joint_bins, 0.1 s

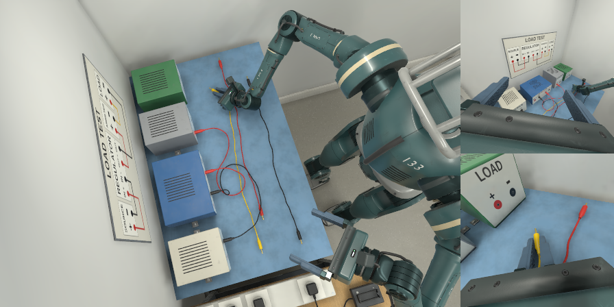R joints 21 67 -65 93 -1 -72 -59, 397 -555 23, 39 -73 -56, -87 -49 3, 11. L joints 49 40 -14 134 -107 74 4, 425 99 495, 58 -75 -30, -81 -56 -18, 110. Torso joints 484. Base. Camera 560 69 1291, -7 -27 -96, -90 43 -5

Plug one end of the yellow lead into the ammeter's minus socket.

127 135 127 136 122 135 125 0 128 128 128 128 128 128 128 255 128 128 128 128
